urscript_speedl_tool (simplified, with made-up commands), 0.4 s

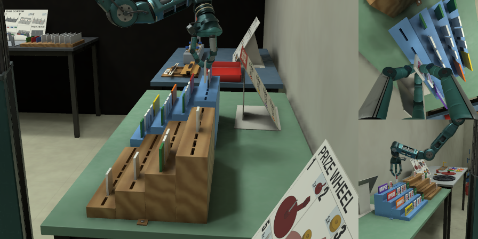R 88 269 1476, 0 100 0, -39 0 92, 9, tips 0 -13 152, 10 6 151, -11 7 152. Base. Camera 519, 0 30 95, 100 1 0

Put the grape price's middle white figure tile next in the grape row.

speedl(in_tool([-0.037, 0.039, 0.066, 0.00, 0.00, 0.00]), a=5)
rq_move(255)
set_thumb([0.000, 0.000, 0.000])
set_index([0.000, 0.000, 0.000])
set_middle([0.000, 0.000, 0.000])
set_base([0.000, 0.000, 0.000])
